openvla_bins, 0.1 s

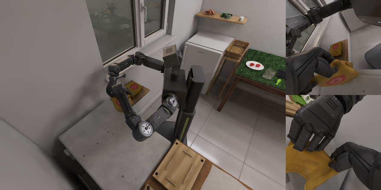R -219 3 1062, 1 75 66, -24 64 -73, 4, tips 13 33 103, 18 49 105, 3 49 105, -11 45 103, -23 46 92. L -122 15 1047, 3 69 73, -9 72 -68, 5, tips 13 -33 102, 18 -50 105, 3 -51 104, -11 -47 103, -23 -48 92. Base. Camera 1843, -3 -69 -72

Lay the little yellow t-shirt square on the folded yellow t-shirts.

128 128 128 128 128 128 0 128 128 128 128 128 128 128 128 128 128 128 128 128 128 128 128 128 128 128 128 128 0 128 128 128 128 128 128 128 128 128 128 128 128 128 128 128 126 130 116
